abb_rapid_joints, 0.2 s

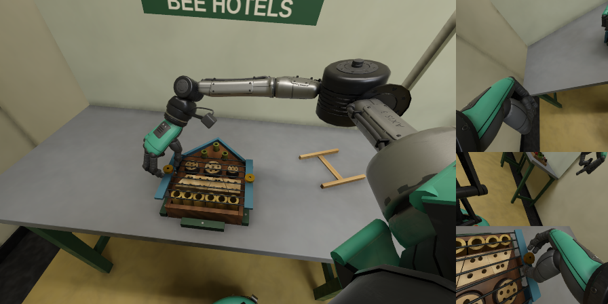R joints 96 39 -101 86 126 -62 -68, 486 -67 114, 0 0 -100, -23 97 0, 34, tips 15 22 124, 24 71 125, 6 72 125, -10 40 66, -22 39 59. L joints 96 98 -72 129 87 -70 24, 409 337 272, 0 1 -100, -99 16 0, 0, tips 22 -44 80, 17 -48 125, 6 -43 74, -10 -41 66, -22 -39 60. Torso joints 271. Base. Head -28 39. Camera 117 -41 509, 62 -37 -69, -47 -88 5
T_ROB_R: MoveAbsJ [96.2,38.8,-101.0,86.0,126.0,-61.6,-68.4], vmax, fine, tool0;
T_ROB_R: g_MoveTo 34.4;
T_ROB_R: Set_thumb [15.3,22.1,124.2];
T_ROB_R: Set_index [23.8,71.4,124.9];
T_ROB_R: Set_middle [6.1,71.7,125.2];
T_ROB_R: Set_ring [-9.8,40.2,65.9];
T_ROB_R: Set_little [-21.7,39.5,59.2];
T_ROB_L: MoveAbsJ [95.6,97.5,-71.5,128.8,87.1,-70.5,23.8], vmax, fine, tool0;
T_ROB_L: g_MoveTo 0.0;
T_ROB_L: Set_thumb [21.5,-44.3,80.1];
T_ROB_L: Set_index [17.3,-48.1,124.6];
T_ROB_L: Set_middle [6.3,-43.4,74.5];
T_ROB_L: Set_ring [-10.1,-40.5,66.4];
T_ROB_L: Set_little [-22.3,-39.0,59.9];
Set_torso [271.3];
Set_base [0.0,0.0,0.0];
Set_head [-28.3,39.2];

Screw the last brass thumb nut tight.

T_ROB_R: MoveAbsJ [94.2,27.1,-98.7,70.1,129.1,-83.8,-97.5], vmax, fine, tool0;
T_ROB_R: g_MoveTo 34.5;
T_ROB_R: Set_thumb [15.4,21.7,124.2];
T_ROB_R: Set_index [23.9,71.8,124.8];
T_ROB_R: Set_middle [6.1,71.6,125.2];
T_ROB_R: Set_ring [-9.8,40.2,65.6];
T_ROB_R: Set_little [-21.4,39.3,58.6];
T_ROB_L: MoveAbsJ [95.5,97.6,-71.6,128.8,87.1,-70.4,23.8], vmax, fine, tool0;
T_ROB_L: Set_thumb [21.8,-44.6,80.4];
T_ROB_L: Set_index [17.2,-47.8,124.9];
T_ROB_L: Set_middle [5.9,-43.5,75.2];
T_ROB_L: Set_ring [-10.0,-40.5,66.7];
T_ROB_L: Set_little [-22.1,-38.6,60.4];
Set_head [-28.2,39.1];
